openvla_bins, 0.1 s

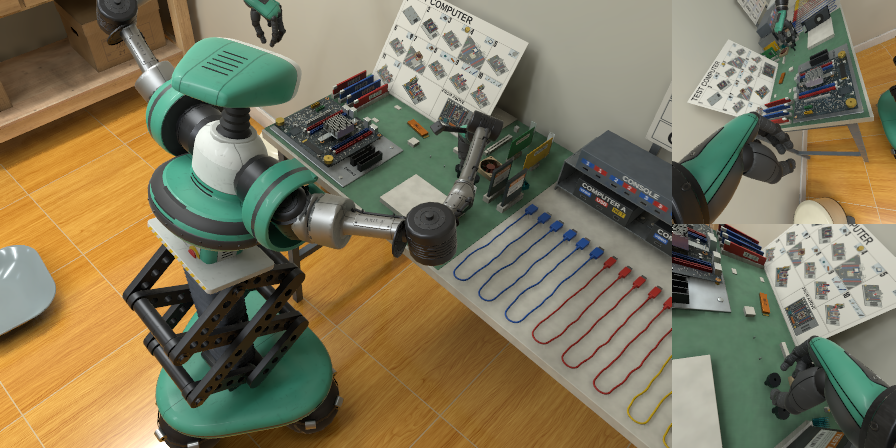R 321 -161 1568, 0 68 74, 7 -74 67, 19, tips 15 22 125, 15 71 126, 6 43 75, -10 40 66, -21 39 60. L -192 -524 1749, 1 67 74, -94 -24 24, 13, tips 15 -33 125, 24 -61 126, 7 -61 126, -10 -41 66, -21 -39 59. Base. Camera 1964, -1 -67 -74

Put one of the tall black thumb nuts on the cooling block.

128 129 130 128 128 128 51 128 128 128 128 128 128 128 128 128 128 128 128 128 128 128 128 128 128 128 128 128 36 128 128 128 128 128 128 128 128 128 128 128 128 128 128 128 128 128 128
